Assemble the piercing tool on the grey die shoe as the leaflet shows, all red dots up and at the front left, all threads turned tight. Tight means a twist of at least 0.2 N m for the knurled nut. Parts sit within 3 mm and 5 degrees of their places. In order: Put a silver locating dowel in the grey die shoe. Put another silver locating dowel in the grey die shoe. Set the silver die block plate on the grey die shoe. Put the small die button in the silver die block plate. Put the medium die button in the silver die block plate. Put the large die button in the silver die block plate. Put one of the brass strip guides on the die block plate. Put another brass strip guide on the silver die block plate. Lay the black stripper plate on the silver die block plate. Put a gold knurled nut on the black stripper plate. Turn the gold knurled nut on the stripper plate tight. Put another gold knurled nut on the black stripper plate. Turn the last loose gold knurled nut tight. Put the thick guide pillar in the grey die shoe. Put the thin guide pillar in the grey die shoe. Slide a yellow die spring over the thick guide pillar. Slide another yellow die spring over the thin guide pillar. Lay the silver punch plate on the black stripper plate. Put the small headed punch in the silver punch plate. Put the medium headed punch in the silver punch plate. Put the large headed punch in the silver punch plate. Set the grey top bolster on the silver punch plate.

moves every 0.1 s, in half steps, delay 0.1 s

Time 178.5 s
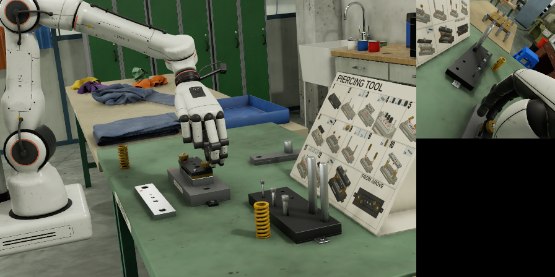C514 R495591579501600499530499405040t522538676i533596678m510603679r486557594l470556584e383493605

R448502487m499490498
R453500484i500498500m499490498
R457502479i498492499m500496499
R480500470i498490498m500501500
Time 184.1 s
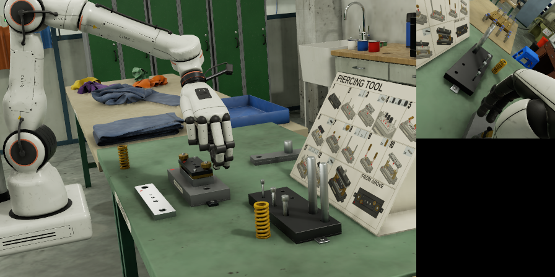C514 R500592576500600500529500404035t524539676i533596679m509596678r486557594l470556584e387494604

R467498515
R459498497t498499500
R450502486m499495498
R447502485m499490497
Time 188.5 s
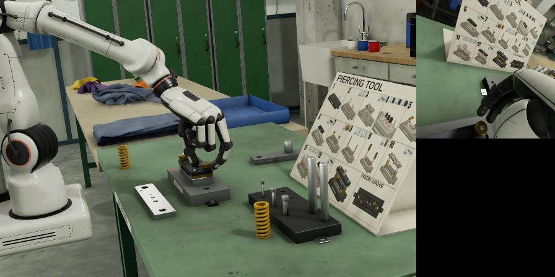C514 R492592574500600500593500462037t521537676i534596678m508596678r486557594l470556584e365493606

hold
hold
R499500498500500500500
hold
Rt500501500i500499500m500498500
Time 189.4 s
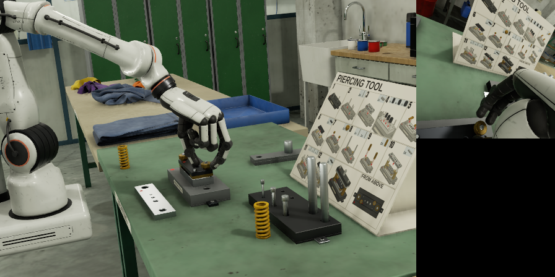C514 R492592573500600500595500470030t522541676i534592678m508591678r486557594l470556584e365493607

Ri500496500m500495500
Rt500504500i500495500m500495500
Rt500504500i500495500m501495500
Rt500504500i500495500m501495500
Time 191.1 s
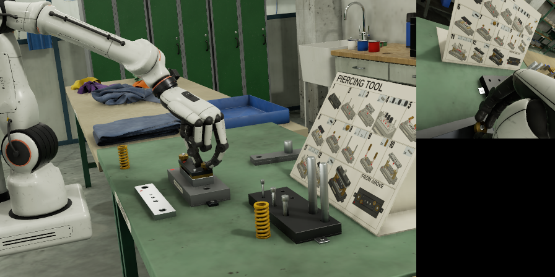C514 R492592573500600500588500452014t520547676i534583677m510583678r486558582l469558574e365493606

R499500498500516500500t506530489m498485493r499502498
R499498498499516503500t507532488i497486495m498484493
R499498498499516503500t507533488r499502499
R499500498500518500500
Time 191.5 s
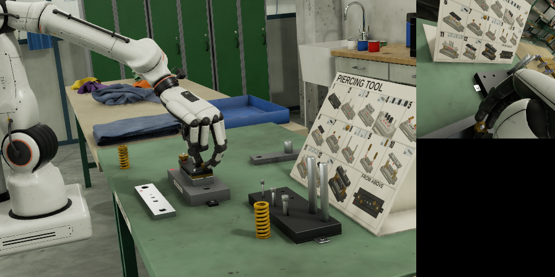C514 R492592574500600501582500442014t519548676i534583677m508582677r486560580l469559572e366493606

R499500498500518500500
R501500497500518500500
R501500497498516501500
R501500497498516501500
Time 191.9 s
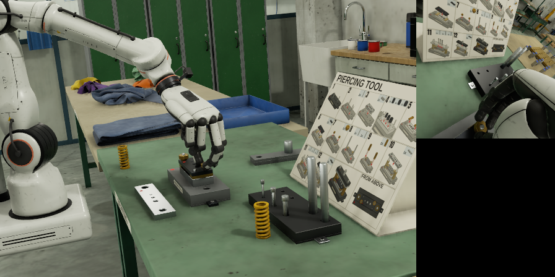C514 R492592573500600501573500432013t519548676i534583677m508582677r485561579l469559572e367493605

R500500496500518500500
R500500496500518500500t509532487i496485494
R500500496498518501500
R500498496498518501500
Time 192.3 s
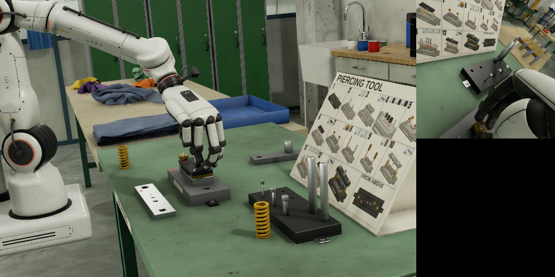C514 R492592573501600500564500423013t519548676i534583677m508581677r485561579l469559572e369493605

R500498496500518500500
R500500496501516502500
R500498496501514502500
R498498497500510500500
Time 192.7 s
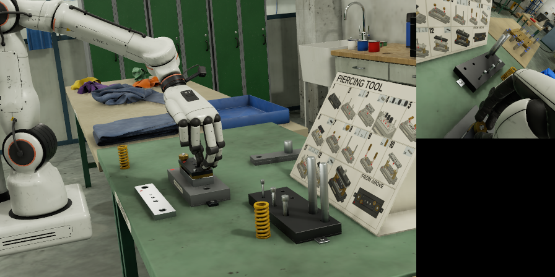C514 R492592573500600500554500416013t519548676i533583677m508581677r485561579l469559572e372493604

R498500497500506500500t511533487m500487494
R499500498498506501500
R501500497498506501500
R501500497500506500500
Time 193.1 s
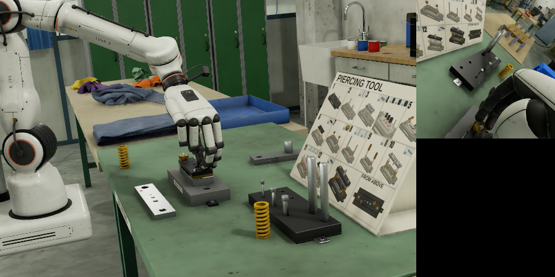C514 R492592573500600500549500413013t519548676i533584677m509581677r485561579l469559572e373493604

hold
hold
R501500497501510502500
R501500497501520502500
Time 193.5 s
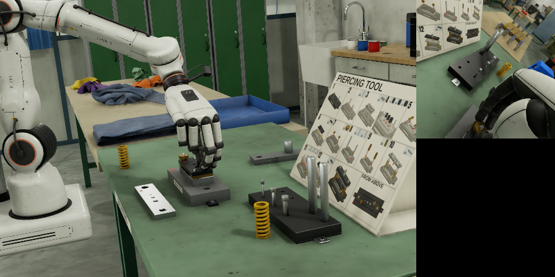C514 R492592573500600500547500412013t519547676i533584677m509581677r485561579l469559572e374493604

R499500498500522500500t512534487i497484494
R499500498500520500500
R501500497500520500500
R501500497500522500500
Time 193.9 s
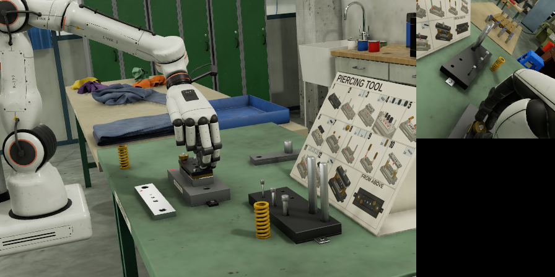C514 R492592573500600500534500406013t518548676i534584677m509580677r485561579l469559572e378493604

R501500497499522503500
R501500497499520503500t514534487i497483494m499489495
R502500496500520500500
R502500496500520500500m500492496
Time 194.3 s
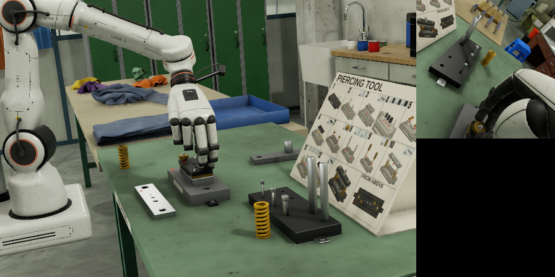C514 R491592573500600500519500402012t518548676i534584677m508578676r485561579l469559572e382493604

hold
R503500498
R503500498500502500500t516534486i496483493
hold
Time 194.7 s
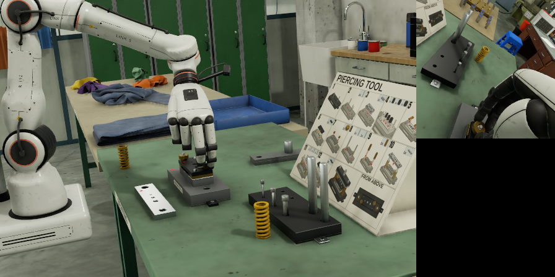C514 R491592573500600500511500401011t517548676i534583678m509577676r485561579l469559572e385494605

R503500498500502500500
R503500498500508500500
R505500497500516500500t517534487i496482493
R505500497500518500500
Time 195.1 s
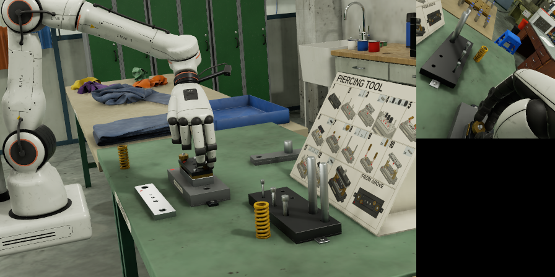C514 R491592573500600500508500400011t517548675i534583677m509578676r485561579l469559572e386494605

R505500497500518500500
R504500495500518500500t519534487m499493497
R507500496500520500500
R507500496500520500500
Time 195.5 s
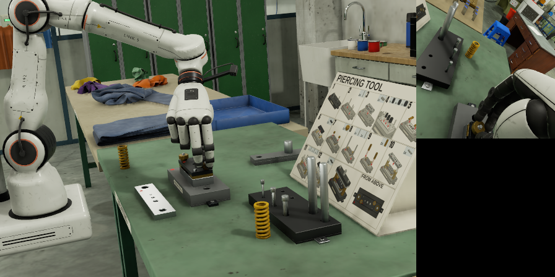C514 R491592573500600500494500400010t517548675i535583677m509576675r485561579l469559572e390494605

R506500494500518500500t520534486i495481492m500496498
hold
R506502494500504500500t521534486
R502500499500498500500
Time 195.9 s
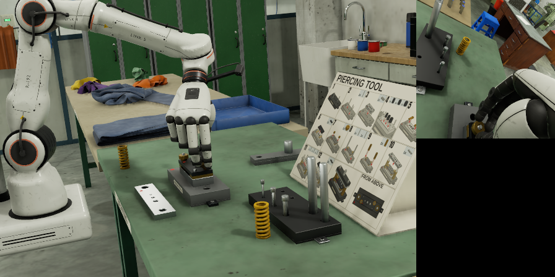C514 R491592574500600500483500401010t517549675i533584677m508576675r485561579l469559572e394495605

hold
R501504497t505529489i498485495m500492496
Rt499522492i499489497m500491496
Rt499523491
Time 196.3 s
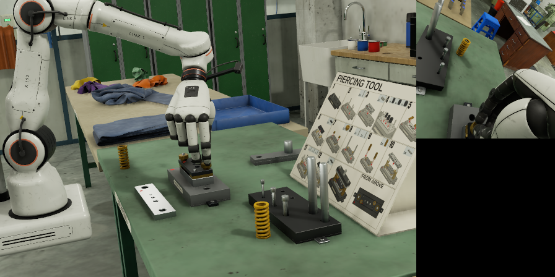C514 R491590574500600500484500401000t526558673i532578676m508574675r485561579l469559572e393495605

R502500499t499524490i498489496m499491495
hold
hold
hold
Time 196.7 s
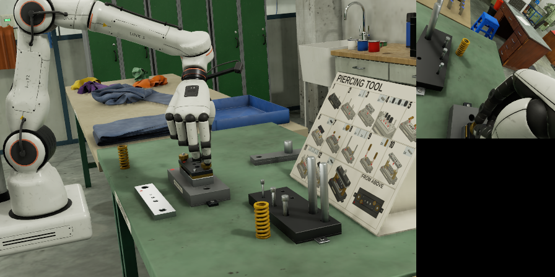C514 R491590574500600500483500401000t526558674i532578676m508567671r485561579l469559572e393495605

R499500498500500500500
hold
R499500498
hold
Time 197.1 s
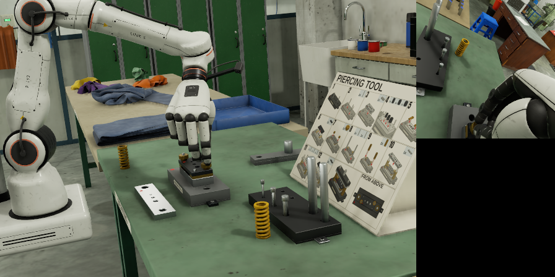C514 R491590574500600499483499402000t526558674i532578677m508566671r485561579l469559572e393495605

hold
Rt499520492i499491496m500502501r501500501l500500501
Rt498505497i500500498m501512504r501497504l500499502
Rt496487502i501510501m501516505r501499507l500498506
Rt496481503i501514502m501523506r500498508l500498507
Rt497480504m501517504l501499505
hold
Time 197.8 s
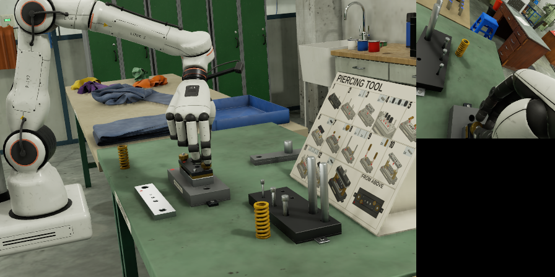C514 R491590574500600499483499401015t522548675i533587677m509583676r487559586l468557578e393495605

Rt500498500r499500503l501500502
Rl500500502
Rr500500503l500500502
Rt500501500r500500503l500500502
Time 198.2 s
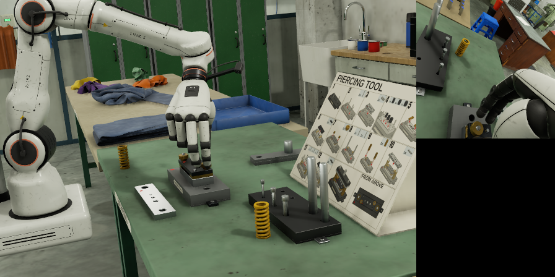C514 R491590574500600500483500401033t521539677i533593678m509593678r486558591l469557581e393495605

Rr500499502
Rl501499501
R499498498r500499501l501499501
R502494496
R503490498
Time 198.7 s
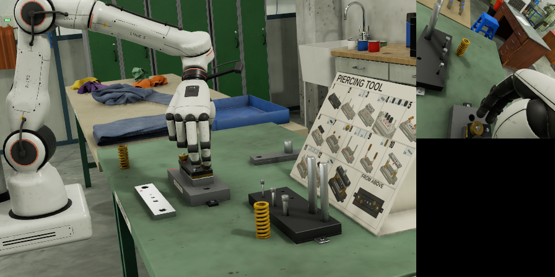C514 R491590574500600500483500401032t521540677i533593678m509593678r486557594l469556584e393495605

R502484499
R502484499500498500500
hold
hold
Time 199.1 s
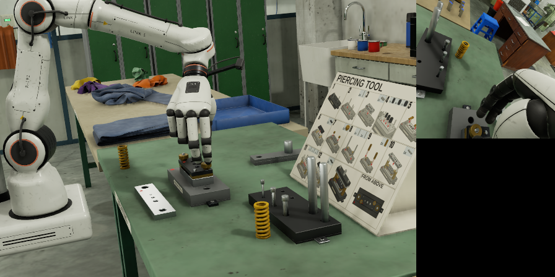C514 R492587573500600500484500401032t521540677i533593678m509593678r486557594l470556584e393495605

hold
R497498499500494500500t500505500i500494500m500494500
R497498499500484500500
R498498501502474499500t500505500i500494500m500494500
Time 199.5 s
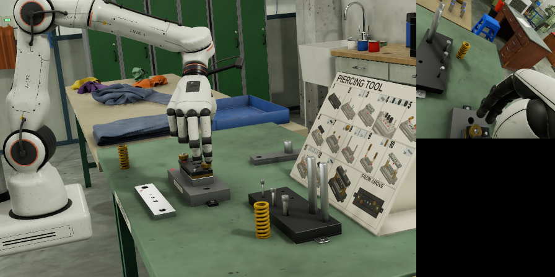C514 R492587573499600500486500401030t521541677i533592678m509592678r486557594l470556584e392495605

R498498501502464499500t500504500i500494500m500494500
R497498499500456500500t500504500i500494500m500494500
R497498499499450498500t500504500i500494500m500494500
R497498502501448497500t500504500i500494500m500494500
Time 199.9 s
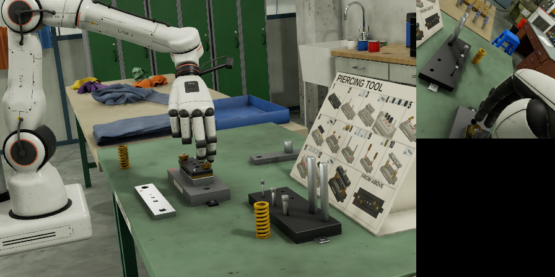C514 R492587573499600500512500401015t522547677i534583678m509584678r486557594l470556584e384493604

R497498502501446497500t500504500i500494500m500494500
R497498499501448497500t500505500i500493500m500494500
R497496499501448497500t499505500i500495499m500495499
R498496501501448497500t499505500i500497499
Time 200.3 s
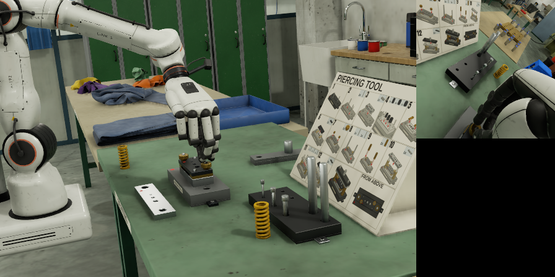C514 R492587573499600500551501414002t522552677i534576679m509576678r486557594l470556584e372493604

R498498501501448497500t500505500
R497498499501448497500t500501500
R497498499501450497500t501505498i499497499m499497499r500500498l501500499
R497498499501458497500t501509496i499495498m499495498r500500496l501500496
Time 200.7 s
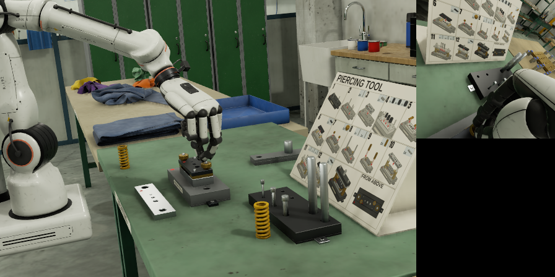C514 R491587574499600500580501441000t521557677i534573678m509573678r486557594l470556584e364493606

R499496498501466497500t501512496i498494498m499494498r500500496
R499496498502474499500t501505498i499498499m500498499r500500496l501501496
R499498498502482499500t500501500i500499500m500500499r500500496l501501497
Rm500500499r500500496l500501497
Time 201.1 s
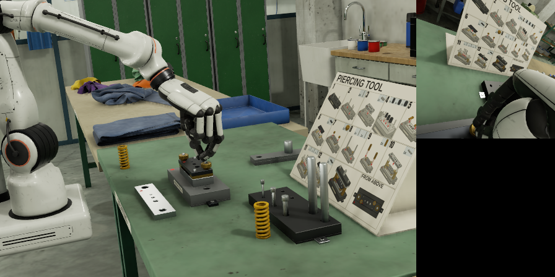C514 R491587574499600500594500465000t521559676i533572677m509572677r486557590l470556580e363494607

R500500500i500499500m500499500r500501497
Rm500499500r500502498
hold
Rl500500501
R501502502r499501500
R501506502
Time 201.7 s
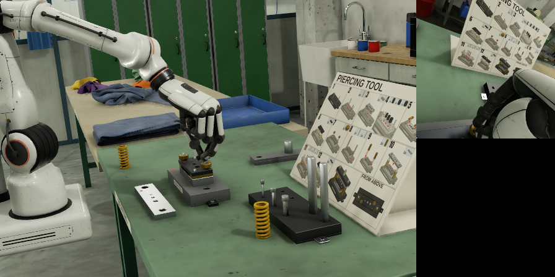C514 R491587574500600500595500469000t521558676i534572678m509572677r486558585l469557577e363494607

R501508502500498500500l501500500
R501506502
R500504500
hold
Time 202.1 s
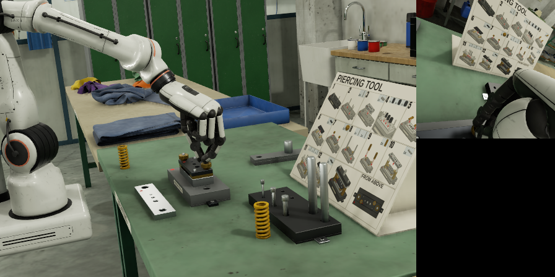C514 R492588574500600500595500469000t521558676i534572678m509572677r486559585l469557578e364493607

hold
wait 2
R500504500
R500510500
R498516501
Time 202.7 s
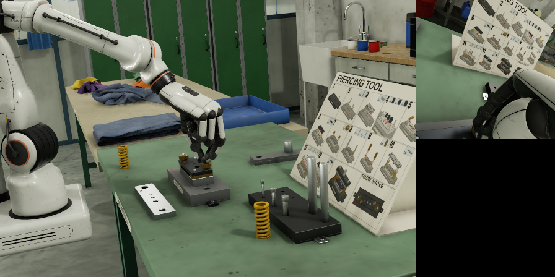C514 R492589574500600500595500469000t521557676i533572678m509572677r486559585l469557578e364493607

R496520500500500500500
R496526500i500499500m500498500
R496532500t501503499
R496536500
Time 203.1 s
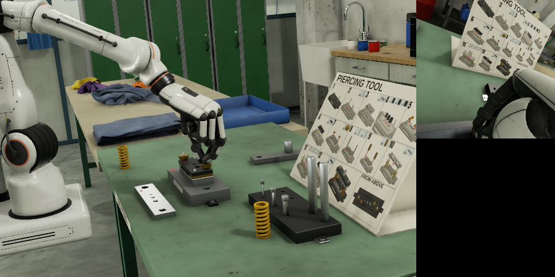C514 R492589574502600500595498470000t521557677i533570677m509571677r486559585l469557578e364493607

R494540501t501506498r500500501l501500501
Rt501507498m500499500
hold
hold
R492540502501506506500l500500499
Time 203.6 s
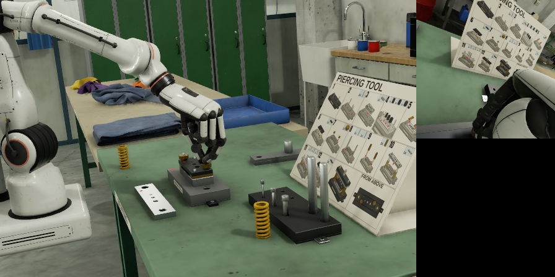C514 R493589574503600500595497470000t521555677i533568677m509570677r486559586l470557578e364493607

R492542502501518506500
R492544502501526506500
R492544502501528506500
R492546502501528506500i500502501
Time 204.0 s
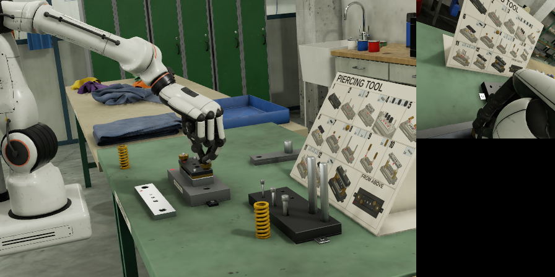C514 R493589574503600500591497459000t520555677i533567676m509570676r486559586l469557578e364493607

R492546502501528506500
R492546502504530507500
R494544501504530507500
R494546501501524506500
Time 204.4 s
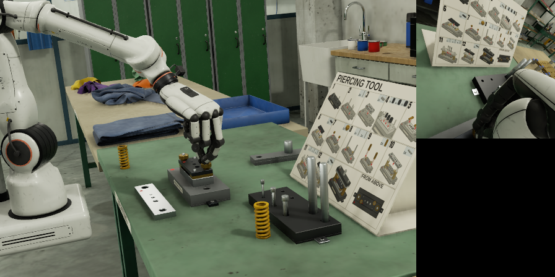C514 R493589574503600499581497441000t519555677i532566676m509571676r486559586l469557578e365493606

R492546502501518506500
R492546502503514505500t503508498
R492544502503512505500
R492544502503512505500
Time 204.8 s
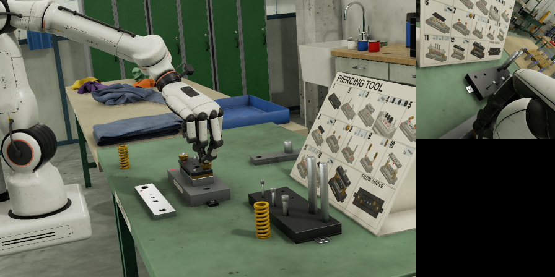C514 R493589574502600499572497431000t518555677i532565676m509572676r486559586l469557578e367493605

R492546502503512505500
R490546503505512504500
R490546503504512502500
R491546505502512503500
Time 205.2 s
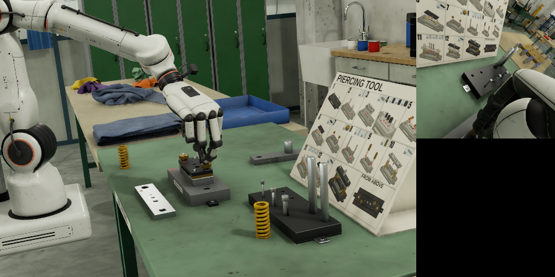C514 R493589574502600499568498426000t518555677i532565676m509572676r486559586l469557578e368493605

R503500501500498500500
hold
R502504499
Rt503507498i500500499m500498498r500500499
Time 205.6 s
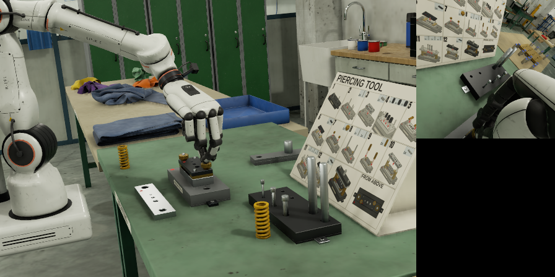C514 R494589574503600498567497426000t519557676i533570677m509571678r486559586l469557578e368493605

Rt503508498r500500498l501500499
hold
Rt502501499i501506501m500505500r500500501l501500501
Rt502487501i503517502m500518502r500500504l501498504
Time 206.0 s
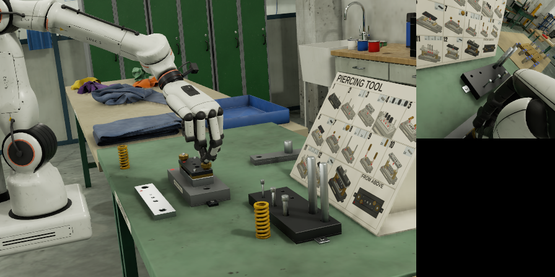C514 R493589574503600499567497426000t520557676i533571677m509572677r486559585l469557577e368493605

R502502499t502480500i502523501m501525502r500500505l501497505
Rt501476501i500523501m500520500r500501505l501498504
R500498500t500486500i498513500r500500503
R498494501t500495500r500500503l500500502
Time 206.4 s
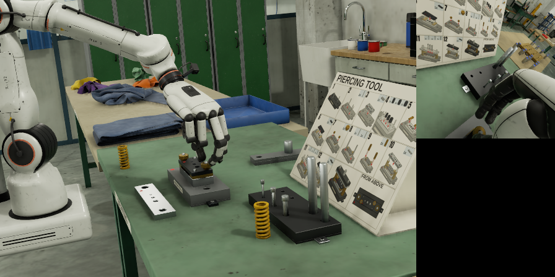C514 R494589574503600499567497426034t522539676i535594678m510596679r486558590l470555582e368493605

R497486499r500499502l500501502
R501474497
R507460491500498500500r500499501
R516450484500496500500
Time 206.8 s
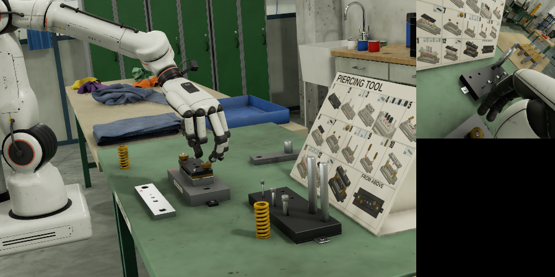C514 R494586573503600498567497426043t522534676i533599678m509598678r486558593l470555584e367493605

R536458460500490500500
R558474437500484500500
R569482424500482500500
R570482421499482498500
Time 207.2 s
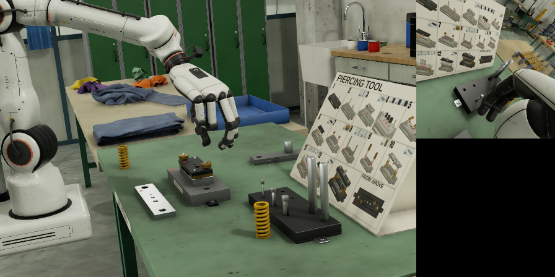C514 R501577565502600499572498431043t522534676i533599678m509598678r486557594l470555585e373493604

R568484422498482497500
R570484421498480497500
R570484421498480497500
R568482422497482495500
